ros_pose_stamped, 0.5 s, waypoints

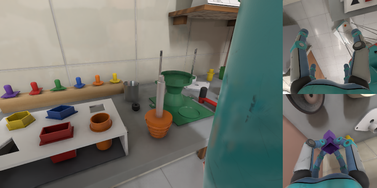R 47 -866 159, 16 -11 -98, 95 -23 18, 30, tips 0 -20 123, 21 0 124, 0 23 124, -22 0 123. L 395 139 329, 0 0 -100, 0 -100 0, 126, tips 0 73 123, 73 0 123, 0 -73 123, -73 0 123. Base. Head -56 25. Camera 128 -77 245, 50 -75 -43, -83 -56 0
right_pose: {position: {x: 0.0470, y: -0.8662, z: 0.1589}, orientation: {x: 0.785, y: 0.612, z: 0.032, w: 0.092}}
right_gripper: {position: 0.0298}
right_thumb: {thumb_x: 0.0000, thumb_y: -0.0198, thumb_z: 0.1234}
right_index: {index_x: 0.0215, index_y: 0.0000, index_z: 0.1241}
right_middle: {middle_x: 0.0000, middle_y: 0.0234, middle_z: 0.1236}
right_ring: {ring_x: -0.0220, ring_y: 0.0000, ring_z: 0.1229}
left_pose: {position: {x: 0.3948, y: 0.1394, z: 0.3289}, orientation: {x: 1.000, y: 0.000, z: -0.001, w: 0.001}}
left_gripper: {position: 0.1261}
left_thumb: {thumb_x: 0.0000, thumb_y: 0.0727, thumb_z: 0.1231}
left_index: {index_x: 0.0728, index_y: 0.0000, index_z: 0.1231}
left_middle: {middle_x: 0.0000, middle_y: -0.0728, middle_z: 0.1231}
left_ring: {ring_x: -0.0728, ring_y: 0.0000, ring_z: 0.1231}
base: {forward: 0.0000, left: 0.0000, turn_left: 0.000}
head: {pan: -0.980, tilt: 0.440}

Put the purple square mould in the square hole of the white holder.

right_pose: {position: {x: 0.0899, y: -0.8215, z: 0.1679}, orientation: {x: 0.584, y: 0.792, z: 0.124, w: 0.131}}
right_gripper: {position: 0.0148}
right_thumb: {thumb_x: 0.0000, thumb_y: -0.0120, thumb_z: 0.1203}
right_index: {index_x: 0.0088, index_y: 0.0000, index_z: 0.1186}
right_middle: {middle_x: 0.0000, middle_y: 0.0108, middle_z: 0.1187}
right_ring: {ring_x: -0.0128, ring_y: 0.0000, ring_z: 0.1197}
left_pose: {position: {x: 0.3947, y: 0.1395, z: 0.3290}, orientation: {x: 1.000, y: 0.000, z: -0.002, w: 0.001}}
